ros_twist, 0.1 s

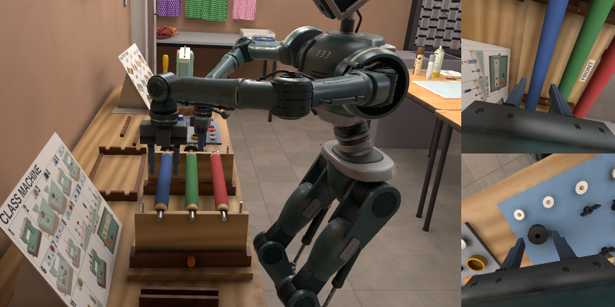R 375 -318 46, 0 0 -100, 32 95 0, 56. L 574 184 184, 0 0 -100, -99 16 0, 46. Base. Camera 700 1243 651, -25 -90 -37, -97 25 5

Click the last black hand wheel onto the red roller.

right_twist: {linear: {x: -0.003, y: -0.001, z: -0.073}, angular: {x: 0.00, y: 0.00, z: 0.00}}
right_gripper: {position: 0.056}
left_twist: {linear: {x: 0.000, y: 0.000, z: 0.000}, angular: {x: 0.00, y: 0.00, z: 0.00}}
left_gripper: {position: 0.046}
cmd_vel: {linear: {x: 0.000, y: 0.000}, angular: {z: 0.00}}
